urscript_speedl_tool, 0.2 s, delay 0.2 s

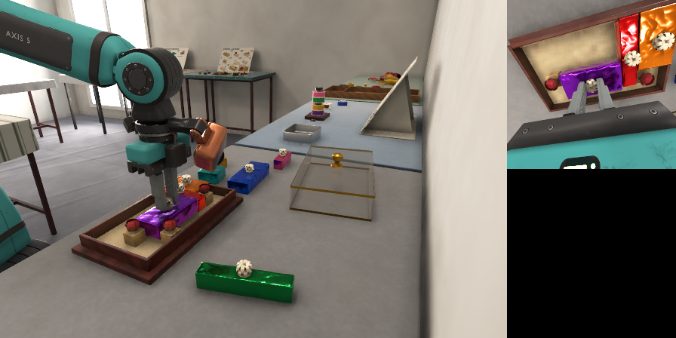R -165 273 519, 0 100 0, 45 0 89, 21. Camera 1137, 0 38 93, 100 1 0

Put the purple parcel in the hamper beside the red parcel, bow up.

speedl(in_tool([0.001, -0.001, 0.003, 0.00, 0.00, 0.00]), a=5)
rq_move(255)
